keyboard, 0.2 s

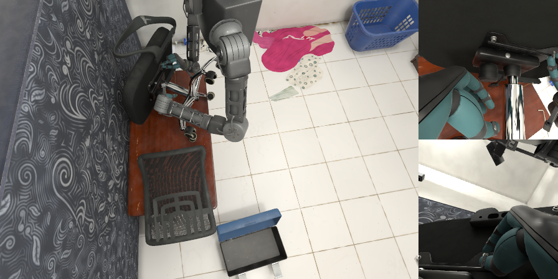R -247 1156 865, -89 -16 -42, 14 -99 9, 0, tips 15 37 124, 16 57 125, 7 45 63, -10 43 56. L -190 1173 676, 53 62 58, 82 -55 -17, 22, tips 15 -29 124, 21 -66 126, 4 -66 125, -12 -66 122. Base. Camera 1839, 1 94 34, 100 -1 0

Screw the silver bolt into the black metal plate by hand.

R> a1 f1 k2 j1
